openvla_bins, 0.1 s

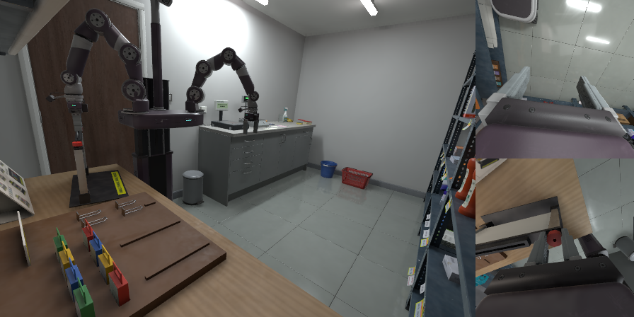R -755 -144 1013, -6 96 27, -53 -26 81, 28. L 83 -175 1397, -7 96 28, 67 -16 72, 94. Base. Camera 438, 7 -96 -28

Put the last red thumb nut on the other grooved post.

128 128 128 128 128 128 117 128 128 128 128 128 128 255 128 128 128
